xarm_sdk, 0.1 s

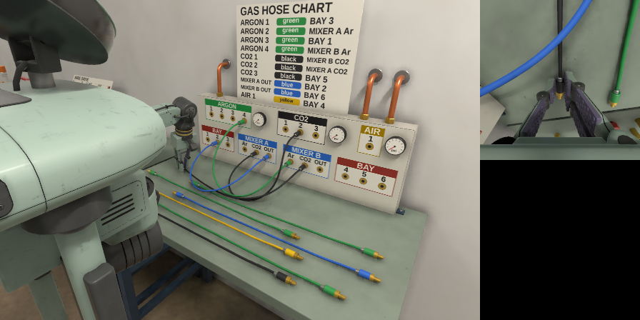R 703 365 22, 6 22 -97, -97 26 0, 15. Base. Camera -8 -458 519, 73 55 -41, 60 -80 -1
arm.set_servo_cartesian([702.7, 365.3, 22.2, -179.8, 12.9, -104.9])
arm.set_gripper_position(104)
base.move(0.0, 0.0, 0.0)

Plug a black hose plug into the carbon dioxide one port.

arm.set_servo_cartesian([700.5, 365.0, 39.2, -179.8, 12.9, -105.9])
arm.set_gripper_position(0)
